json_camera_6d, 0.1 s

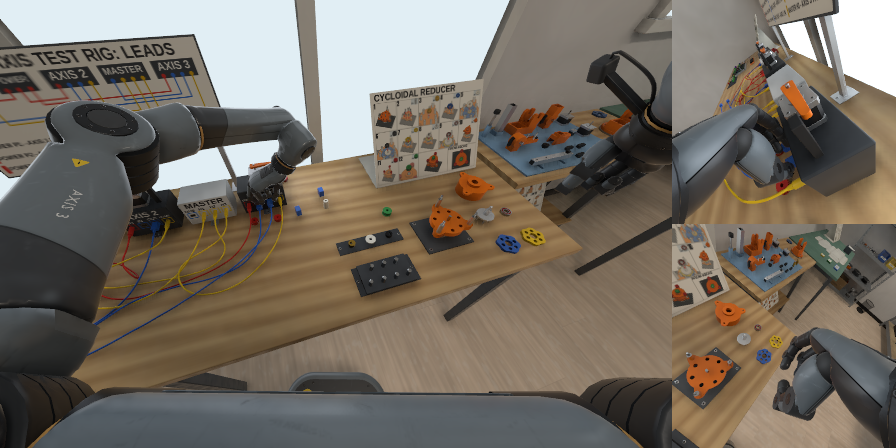R 402 -58 394, -25 61 75, 89 -17 43, 6, tips 17 30 107, 25 62 109, 6 44 75, -13 40 66. L -211 -82 688, -9 56 82, 95 -21 24, 21, tips 13 -27 123, 25 -65 124, 6 -66 124, -14 -43 56. Base. Camera 556, 0 -62 -78
{"right": {"position": [0.402, -0.058, 0.394], "rotation": [-0.393, -0.773, 0.498, 0.886, -0.174, 0.430], "gripper": 0.006, "thumb": [0.017, 0.030, 0.107], "index": [0.025, 0.062, 0.109], "middle": [0.006, 0.044, 0.075], "ring": [-0.013, 0.040, 0.066]}, "left": {"position": [-0.211, -0.082, 0.688], "rotation": [-0.308, -0.802, 0.512, 0.947, -0.210, 0.242], "gripper": 0.021, "thumb": [0.013, -0.027, 0.123], "index": [0.025, -0.065, 0.124], "middle": [0.006, -0.066, 0.124], "ring": [-0.014, -0.043, 0.056]}, "base": [0.000, 0.000, 0.000]}

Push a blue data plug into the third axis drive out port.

{"right": {"position": [0.402, -0.058, 0.394], "rotation": [-0.393, -0.773, 0.497, 0.886, -0.174, 0.430], "gripper": 0.006, "thumb": [0.018, 0.030, 0.108], "index": [0.025, 0.062, 0.109], "middle": [0.006, 0.044, 0.074], "ring": [-0.013, 0.040, 0.066]}, "left": {"position": [-0.201, -0.076, 0.644], "rotation": [-0.268, -0.804, 0.531, 0.961, -0.185, 0.205], "gripper": 0.023, "thumb": [0.013, -0.027, 0.123], "index": [0.025, -0.066, 0.124], "middle": [0.006, -0.065, 0.125], "ring": [-0.014, -0.042, 0.057]}, "base": [0.000, 0.000, 0.000]}
